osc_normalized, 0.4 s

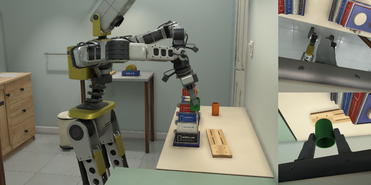R 528 -115 230, 32 12 -94, -34 94 0, 40. L 396 119 292, 1 0 -100, 18 -98 0, 0. Base. Camera 813 -1464 577, -36 91 -22, 93 37 -2

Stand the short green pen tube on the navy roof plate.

[-0.266, 0.376, 0.304, 0.000, -0.002, 0.360, 0.30, 0.000, 0.000, 0.000, 0.000, 0.000, 0.000, 0.99, 0.000, 0.000, 0.000]
